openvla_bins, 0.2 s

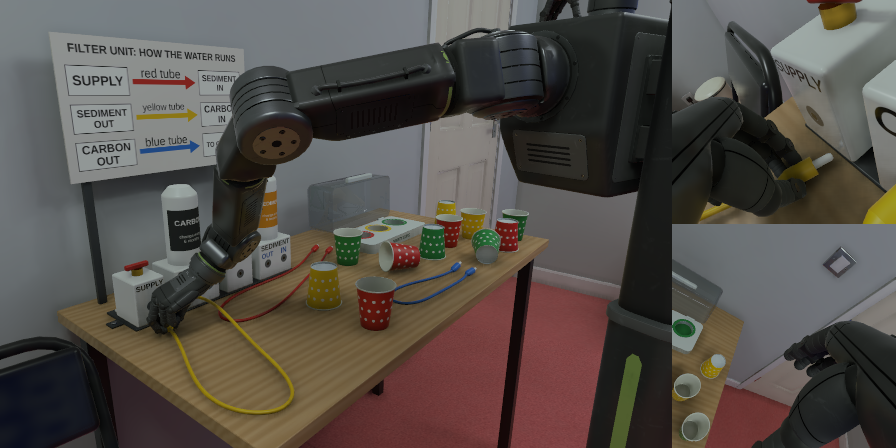R 542 -481 1154, -1 96 27, -55 -23 80, 81, tips 13 -10 103, 18 89 104, 3 90 105, -11 90 102, -24 88 86. L -298 179 851, -22 87 44, 79 -10 61, 8, tips 13 -30 104, 20 -51 105, 5 -51 105, -8 -34 51, -18 -33 45. Base. Camera 418, 1 -96 -27

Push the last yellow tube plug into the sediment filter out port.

128 128 128 128 128 128 255 128 128 128 128 128 128 128 128 128 128 128 128 128 128 128 133 124 122 126 126 124 0 128 128 128 128 128 128 128 128 128 128 128 127 128 128 127 128 128 128
